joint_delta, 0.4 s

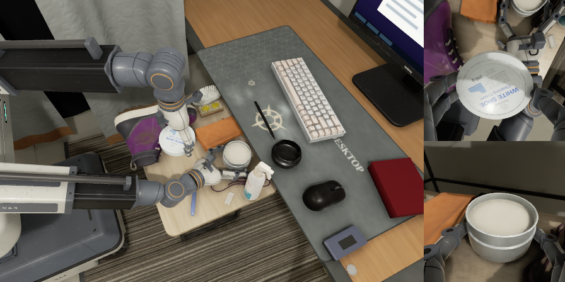R joints 16 66 121 94 -32 -20, 737 -233 584, 90 30 -31, 33 -94 7, 102, tips 0 -44 149, 12 92 137, -12 58 148. L joints -35 100 245 1 -101 137, 577 -202 756, -1 0 -100, 22 -98 0, 86, tips 0 53 146, 12 -51 147, -12 -51 147. Torso joints 367. Camera 489 -602 1394, 23 47 -85, 91 -41 2

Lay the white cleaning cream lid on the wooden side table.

R527497446491475498524t500474497i500485508m500513499 L500500500500500500485t500462494i500531497m500532497
